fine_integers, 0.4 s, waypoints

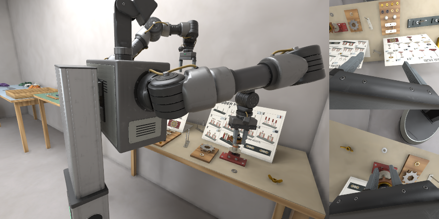R 523 -243 148, 0 0 -100, -74 67 0, 29. L 591 225 453, 0 0 -100, 0 100 0, 110. Base. Camera -195 -588 488, 58 77 -27, 80 -59 5
52251,-24313,14802,-12787,28670,-44,2908,59082,22547,45304,-5,-31414,-18,11000,0,0,0

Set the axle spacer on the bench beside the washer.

58119,-20196,20962,-18680,25238,2,2909,59126,22663,45262,-8,-31414,-1,11000,-12,0,-6
